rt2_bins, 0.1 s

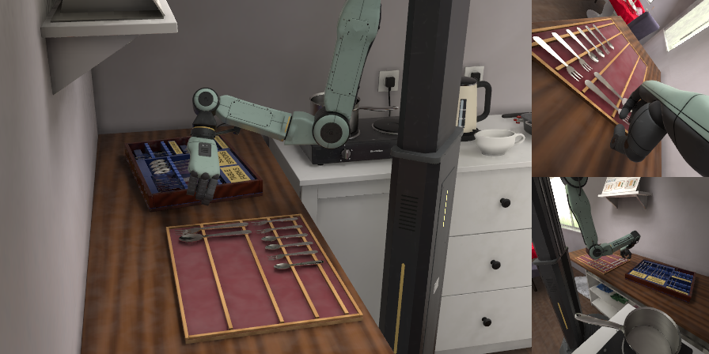R 404 257 71, 21 8 -97, -63 78 -7, 5, tips 22 39 129, 24 74 131, 8 52 90, -14 49 80. Base. Camera -508 1581 813, 44 -81 -39, -88 -48 0

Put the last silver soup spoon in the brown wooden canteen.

0 115 140 127 128 128 128 242 128 128 128 128 129 128 128 128 128 128 128 128 128 128 128
